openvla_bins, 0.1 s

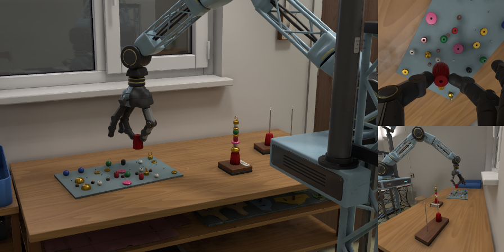R -183 29 1725, -1 97 26, -87 -14 47, 24, tips 0 -25 175, 30 95 176, 0 23 178, -30 95 176. Base. Camera 629, 0 -97 -26

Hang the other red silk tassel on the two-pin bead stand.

144 123 136 128 128 128 15 128 128 128 128 128 128 128 128 128 128 128 128 128 128 128
